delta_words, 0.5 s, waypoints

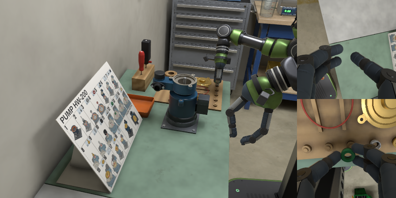R 358 680 1299, 0 100 0, 24 0 97, 16, tips 0 -17 145, 12 16 147, -12 16 147. L 234 446 570, -36 91 -23, -83 -20 51, 13, tips 0 15 145, 12 -14 147, -12 -15 147. Base. Camera 740, 1 52 85, 100 -2 0

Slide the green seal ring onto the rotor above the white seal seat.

R left 100 up 122 near 121 tipaway 0 close 15t500504499i500497499m500498500 L right 0 close 1t500499499i500500500m500500500 B500500500
